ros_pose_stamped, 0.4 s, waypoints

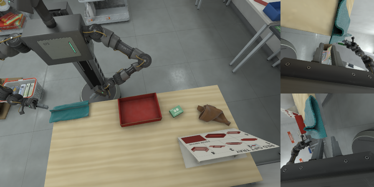R 396 -264 6, 27 84 -46, -5 -47 -88, 22. L 381 112 15, 27 -84 -48, -1 -50 87, 22. Base. Camera 904 444 995, -45 5 -89, 16 99 -2
right_pose: {position: {x: 0.3956, y: -0.2643, z: 0.0058}, orientation: {x: -0.850, y: 0.093, z: -0.103, w: 0.508}}
right_gripper: {position: 0.0218}
left_pose: {position: {x: 0.3813, y: 0.1116, z: 0.0147}, orientation: {x: 0.857, y: 0.062, z: 0.120, w: 0.497}}
left_gripper: {position: 0.0219}
base: {forward: 0.0000, left: 0.0000, turn_left: 0.000}

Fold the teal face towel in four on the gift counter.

right_pose: {position: {x: 0.4063, y: -0.2614, z: 0.0124}, orientation: {x: -0.825, y: -0.042, z: -0.173, w: 0.536}}
left_pose: {position: {x: 0.3832, y: 0.1157, z: 0.0302}, orientation: {x: 0.835, y: -0.140, z: 0.232, w: 0.480}}
